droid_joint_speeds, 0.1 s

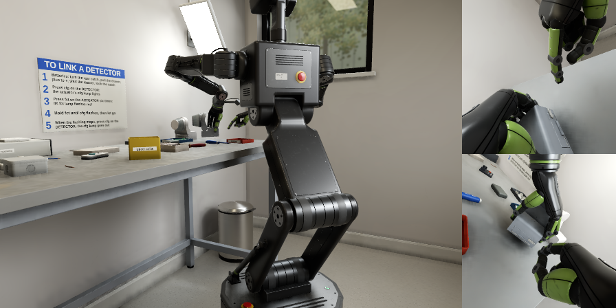R joints 66 31 -72 73 108 -47 -51, 572 -42 902, 8 28 -96, 27 92 29, 0, tips 33 78 94, 28 110 122, 6 40 64, -10 37 59, -22 37 54. L joints 97 29 -114 100 52 -61 66, 553 108 912, 5 22 -98, -96 28 1, 76, tips 15 -1 126, 21 -92 126, 4 -92 125, -12 -92 122, -27 -92 108. Torso joints 426. Base. Camera -1169 640 988, 93 -34 -12, -34 -94 -1

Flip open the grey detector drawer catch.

[-0.03, 0.00, -0.01, 0.01, -0.01, 0.03, -0.01, 1.00, 0.000, 0.000, 0.000, 0.000, 0.000, 0.000, 0.000, 0.000, 0.000, 0.000, 0.000, 0.000, 0.000, 0.000, 0.000, -0.15, -0.01, -0.03, -0.03, -0.17, 0.04, 0.09, 0.37, 0.000, 0.000, 0.000, 0.000, 0.000, 0.000, 0.000, 0.000, 0.000, 0.000, 0.000, 0.000, 0.000, 0.000, 0.000, 0.000, 0.000, 0.000, 0.00]
